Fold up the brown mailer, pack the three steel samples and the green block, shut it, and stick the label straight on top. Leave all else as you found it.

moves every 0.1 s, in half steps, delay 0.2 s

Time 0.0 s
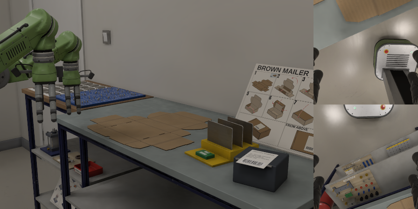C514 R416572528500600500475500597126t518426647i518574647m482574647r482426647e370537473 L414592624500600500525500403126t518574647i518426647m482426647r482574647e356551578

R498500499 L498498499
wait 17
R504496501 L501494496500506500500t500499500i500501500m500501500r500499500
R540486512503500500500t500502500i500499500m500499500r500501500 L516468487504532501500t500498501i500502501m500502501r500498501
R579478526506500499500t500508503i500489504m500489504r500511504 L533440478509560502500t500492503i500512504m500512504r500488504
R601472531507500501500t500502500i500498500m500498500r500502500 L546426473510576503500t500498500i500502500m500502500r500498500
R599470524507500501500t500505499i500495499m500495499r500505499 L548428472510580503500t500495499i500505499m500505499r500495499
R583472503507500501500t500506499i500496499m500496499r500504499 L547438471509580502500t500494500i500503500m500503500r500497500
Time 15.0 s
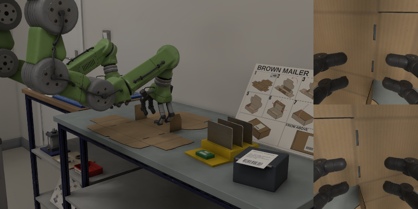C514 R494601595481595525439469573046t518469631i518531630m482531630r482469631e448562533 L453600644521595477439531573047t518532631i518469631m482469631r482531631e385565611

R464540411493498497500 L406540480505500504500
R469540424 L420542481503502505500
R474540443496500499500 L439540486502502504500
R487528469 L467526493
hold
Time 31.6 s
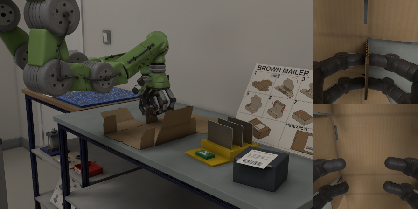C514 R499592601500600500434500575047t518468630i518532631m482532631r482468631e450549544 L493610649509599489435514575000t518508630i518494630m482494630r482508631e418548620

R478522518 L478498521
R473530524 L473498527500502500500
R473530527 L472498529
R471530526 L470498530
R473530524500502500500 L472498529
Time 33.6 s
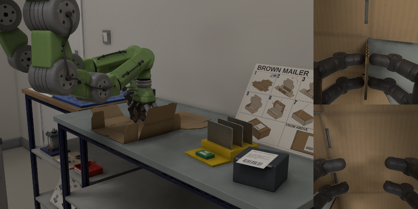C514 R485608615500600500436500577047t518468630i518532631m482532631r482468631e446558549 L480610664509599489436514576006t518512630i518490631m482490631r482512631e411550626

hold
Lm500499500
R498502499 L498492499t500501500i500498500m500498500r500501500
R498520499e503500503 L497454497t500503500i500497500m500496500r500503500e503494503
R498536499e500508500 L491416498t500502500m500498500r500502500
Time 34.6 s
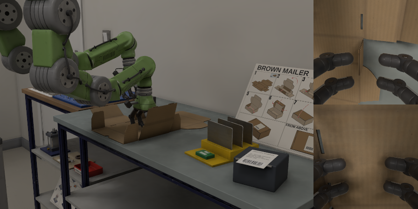C514 R486616615500600500436500577047t518468630i518532631m482532631r482468631e446560549 L470593666513598486437519575030t518523630i518477631m482477631r482523631e405547626

R498520496 L391500517485500490500
R498522496r500501501 L399530510486500491500
Rt500501501 L417552504488502493500
L450544501491502495500
Rr500502502 L482518500496500499500
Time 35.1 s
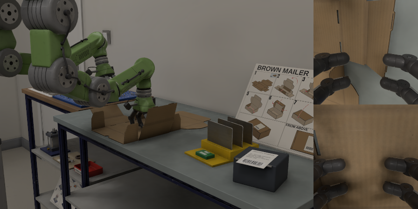C514 R486617615501600501436500577047t518468630i518531629m482531630r482468629e446561549 L442595669524593473440536572041t518529631i518471631m482471631r482529631e385552624

Rm500502502
Rt500501502i500502503
hold
Rt500501502r500502502
Rm500502502r500502502 L503500503
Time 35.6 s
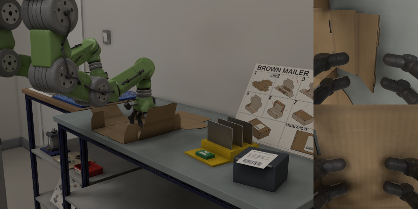C514 R486617615501600501436500577047t518468630i518531630m482531630r482468630e446561549 L439598669525593472441538571041t518529631i518471631m482471631r482529631e383553623

Ri500502503 Le503504503
Rm500502502r500502502
hold
Ri500502503r500502502
L502502501
L503516500t500501500i500499500m500499500r500501500
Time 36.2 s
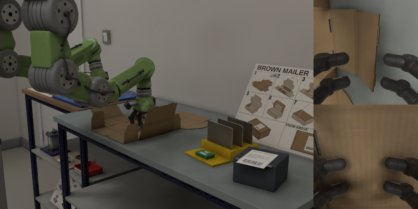C514 R486617615501600501436500577047t518469631i518531630m482531630r482468630e446562549 L440598669525593472441538571041t518529631i518471631m482471631r482529631e384553624

L507540498498500499500
Ri500503503m500503502 L512554492497500497500
L515554484497502497500
L519546480497500497500
L524536473495500496500
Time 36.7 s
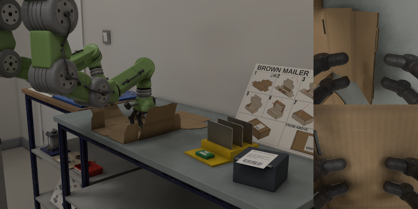C514 R486617615501600501436500577047t518469631i518531630m482531630r482468630e446562549 L441607668525592470441540571043t518530631i518470631m482470631r482529631e384558623

L528522469495500496500
L531508466495500496500
L529492467497500495500
L524476473495500493500
Ri500503504 L523458475495500496500
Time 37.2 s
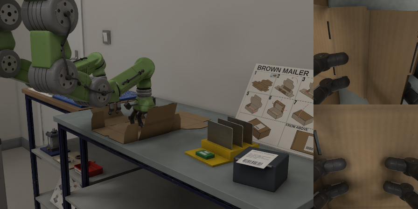C514 R486617615501600501436500577047t518469631i518531630m482531631r482468630e446562549 L448611660528590466443544569043t518530631i518470631m482470631r482530631e384561620

L527442470
L534440461503500505500r500500499
L543448450510500510500r500499499
Ri500504504e498506499 L548464444514500511500e522492476
Rm500504502 L554478440514500511500
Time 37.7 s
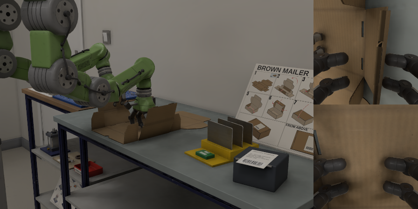C514 R486616615501600501436500577046t518469631i518531630m482531631r482468631e446561549 L455598651527591468442542570044t518531631i518470631m482470631r482530631e387556616

L552492442511500512500
L550504445510500510500t500498500
Ri500504503 L537510458508500506500
Rt500500501i500505503 L522508476505500504500
L497486507500500500500t500501500i500499500m500499500r500501501
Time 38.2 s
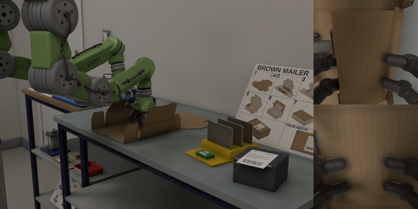C514 R486616615500600501436500577046t518469631i518531631m482531631r482469631e446561549 L467596637518596478439528574043t518530631i518470631m482470631r482530630e393555611

Rt500499501 L470454537495500496500r500501500
Rm500503501 L457426553494500495500t500502500i500498500m500498500r500502500
Rr500501501 L462406547r500501500
L476420532
Rr500501501 L490456515
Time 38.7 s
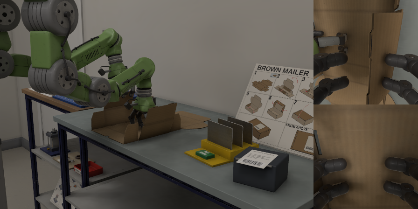C514 R486616615501600501436500577046t518469631i518532631m482532631r482469631e446561549 L462586643520595477439531573046t518531631i518469631m482469631r482531631e391551613

hold
Rr500500501
hold
hold
R497514497t500499502 L477514471502500501500t500498500i500502500m500502500r500498500
R497504497r500500502 L454526442503500503500i500503499m500503499r500496499
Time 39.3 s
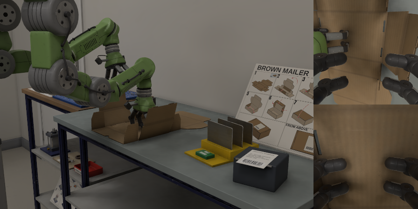C514 R486617615500600501436500577046t518469631i518531630m482532631r482469630e446561549 L460577645520595477439531573046t518531631i518469631m482468631r482531631e391543615

R495494496 L441532424503500503500t500492498i500513495m500513495r500487495
R495486496 L439528422503500503500t500494500i500504500m500505500r500496500
R494482501i500502501m500499500 L438534424502500504500t500498500i500501500m500501500r500499500
R491480505t500503499i500494498m500494499r500504499 L438540427502500504500t500496499i500505499m500505499r500495499
R484488513t500505497i500489496m500490497r500507497 L438550437t500498500i500504501m500503501r500497501
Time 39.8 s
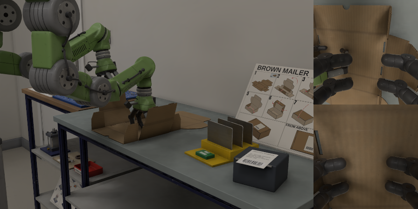C514 R485615615500600500436500577051t518468633i518535633m482534632r482468632e446560549 L448584631519596480439528574032t518525630i518476629m482476629r482523629e375550600

R481498520t500499499i500499500m500499500r500499500 L436560445500502503500t500497500m500504501r500497501
R480506525t500498499i500501499m500502500r500497499 L441566455t500497501i500503502m500503502r500497502
R480510522t500497500r500496500 L449568461t500497501i500504501m500504501r500496501
R486520514i500501499 L467566474500500503500t500497500i500505500m500504500r500496500
R493528505 L484562487505500504500t500496500i500505500m500505500r500495500
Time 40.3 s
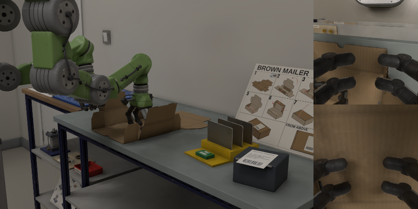C514 R482613619500600500436500577045t518469631i518530632m482530631r482470631e446560552 L434596618517597481438526574026t518521630i518479630m482480630r482520630e360556590

R497534500 L498558496506500505500t500496500
R500536497 L501550498505500504500
R499536494 L509512505503500503500t500500499i500502499m500502499
Ri500502502m500502502r500500502 L517472514t500497498i500507497m500507497r500493497
Rt500501502i500502503 L528448523t500501500i500501500m500501500r500499500
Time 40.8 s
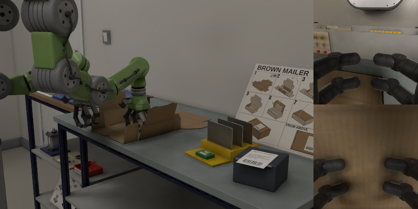C514 R480617622501600501436500577046t518468629i518530629m482530629r482469629e445561553 L429612614514598484438522575014t518516631i518486631m482485631r482514630e355563587

Rt500501503r500500503 L534446528t500497499i500504498m500504498r500495498
Ri500503504m500502503 L543450535t500499501i500497501m500497501r500503501
Rm500503503r500499503 L553458543i500497501m500497501r500504501
Rt500501503i500503504r500499503 L559474551r500506503
Rt500501503i500503504m500503503r500499503 L564488555r500505503
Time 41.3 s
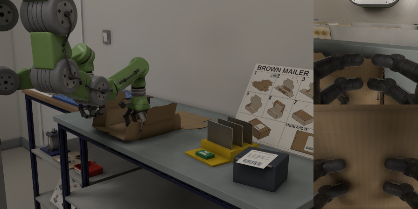C514 R480617622501600501436500577046t518468629i518531629m482531629r482469629e445561553 L435601619514598485437521575008t518514629i518489629m482489629r482510628e363558592

R498536496t500501504i500503505r500498504 L555504547r500505503
L545516537
Ri500504505m500503504 L537522530r500504503
Rt500500503 L536518532
Rr500497503 L541490538
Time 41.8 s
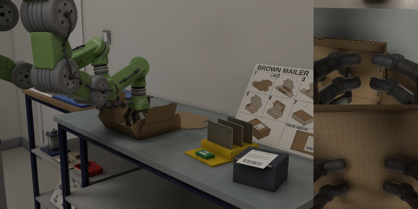C514 R480617621501600501436500577046t518469630i518531630m482531630r482469630e445561553 L448597629514598485437520575011t518514630i518486630m482486630r482513629e377556601

Rm500504503 L549462548500500497500r500504503
Ri500505504r500497503 L561462558503500493500
L572484564508500491500r500498499
Rm500505502 L577500567509500489500r500497498
Ri500506504r500496503 L578504569510500488500
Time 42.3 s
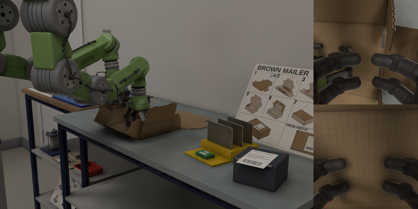C514 R480617622501600501436500577046t518469631i518530630m482530631r482469631e445561553 L461593641516598486438521576011t518514630i518486630m482486630r482517633e391552611

L580504570511500486500
Rm500506502 L578506569511498486500
Ri500507504 L577510570511498486500
L577516567511500486500
Rr500495503 L575526566510500488500
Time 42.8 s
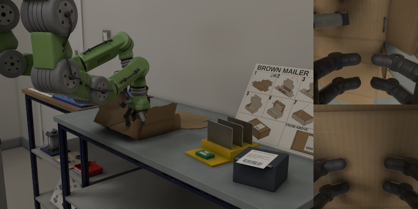C514 R480617622501600501436500577046t518469631i518530630m482531631r482469631e445561553 L479593656524597493440521577011t518514630i518486630m482486630r482515631e402550619

L570534562510498490500
Ri500507504 L546524542508498494500
L519512518
Ri500508505m500506503 L503506505503500497500
Rr500494503 L502504501
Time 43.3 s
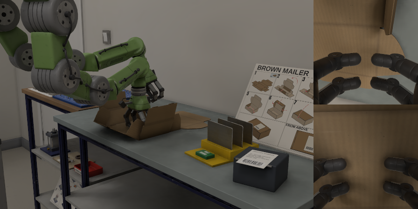C514 R480617622501600501436500577046t519469631i518531630m482531630r482469630e445561553 L496598671532595500441520579011t518514630i518486630m482486630r482515631e414546628

L502508501
Rt499499503i500509505 L503536503
L504564501
Rr500493503 L501572496
Rt500499503 L496558489
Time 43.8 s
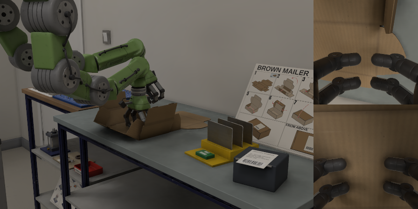C514 R480617622501600501436500577046t518469631i518531630m482531630r482469630e445561553 L496600671533594501442520579011t518514630i518486630m482486630r482515631e413548627

Ri500510505m500507503 L491516485
L486472486
L480450484
L474452479
Ri500511505r500493504 L466456472
